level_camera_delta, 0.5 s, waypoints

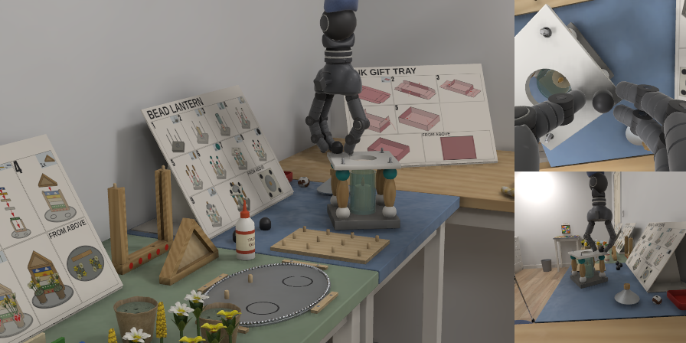R 172 372 1857, 0 100 0, -76 0 65, 33, tips 0 -29 177, 15 27 178, -15 27 178. Base. Camera 538, 0 23 97, 100 2 0

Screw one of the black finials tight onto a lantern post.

R500495501500466500509t500495500i500504501m500505500 B500500500
